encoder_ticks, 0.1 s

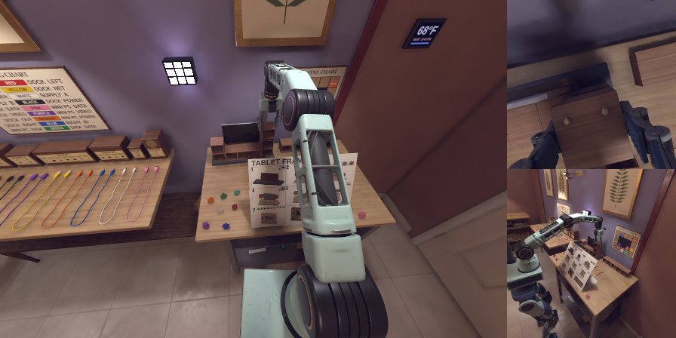R joints -4 58 7 42 -6 72 -1, 739 85 202, 14 2 -99, 17 -99 0, 65. Torso joints 421. Base. Camera -1 137 705, 67 2 -74, 3 -100 0
2002,2708,2130,2531,1979,2862,2042,65,421,0,0,2048

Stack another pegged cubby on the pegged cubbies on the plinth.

2002,2710,2130,2538,1979,2852,2042,55,421,0,0,2048
